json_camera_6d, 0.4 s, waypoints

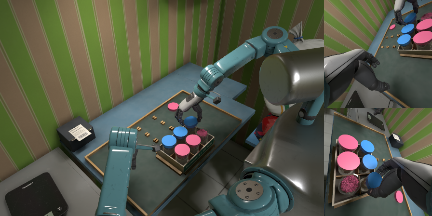R 121 55 1039, 19 75 63, -98 16 10, 52, tips 15 13 124, 21 80 125, 4 80 125. L -101 166 834, 2 77 64, 20 62 -76, 65, tips 15 -7 124, 21 -87 125, 4 -87 125. Base. Camera 824, -2 -77 -64
{"right": {"position": [0.121, 0.055, 1.039], "rotation": [0.031, 0.639, -0.769, -0.982, 0.163, 0.096], "gripper": 0.052, "thumb": [0.015, 0.013, 0.124], "index": [0.021, 0.080, 0.125], "middle": [0.004, 0.080, 0.125]}, "left": {"position": [-0.101, 0.166, 0.834], "rotation": [0.979, -0.149, 0.142, 0.204, 0.622, -0.756], "gripper": 0.065, "thumb": [0.015, -0.007, 0.124], "index": [0.021, -0.087, 0.125], "middle": [0.004, -0.087, 0.125]}, "base": [0.000, 0.000, 0.000]}

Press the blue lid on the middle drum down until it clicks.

{"right": {"position": [0.122, 0.061, 1.043], "rotation": [0.035, 0.635, -0.772, -0.999, 0.045, -0.007], "gripper": 0.037, "thumb": [0.016, 0.027, 0.123], "index": [0.021, 0.071, 0.124], "middle": [0.004, 0.075, 0.124]}, "left": {"position": [-0.101, 0.166, 0.834], "rotation": [0.979, -0.149, 0.143, 0.205, 0.621, -0.756], "gripper": 0.066, "thumb": [0.015, -0.007, 0.124], "index": [0.021, -0.087, 0.125], "middle": [0.005, -0.088, 0.126]}, "base": [0.000, 0.000, 0.000]}
